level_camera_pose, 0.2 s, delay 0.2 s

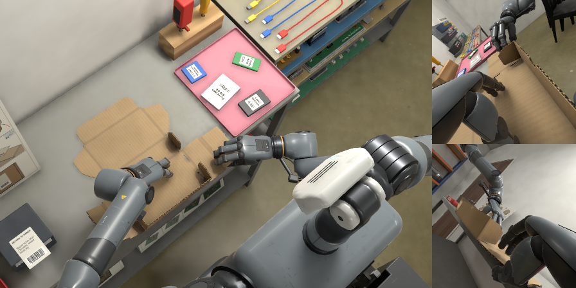R 191 1530 599, -73 68 -6, -68 -74 -6, 31, tips 17 22 123, 26 70 124, 6 69 124, -13 40 67. L -4 1528 521, 1 100 2, -69 3 -72, 96, tips 17 13 122, 29 -106 123, 6 -107 124, -13 -40 67. Camera 1544, 10 92 39, 99 -11 0
R548883400427568494432426494031t500500500i500500500m500500500r500500500 L499882380501600502431503428096t500500500i500500500m500500500r500500500

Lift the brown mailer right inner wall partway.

R543869399432573494427432494030t500501501m500501501r500501500 L499884380500600499431499428096t501498501m500501501
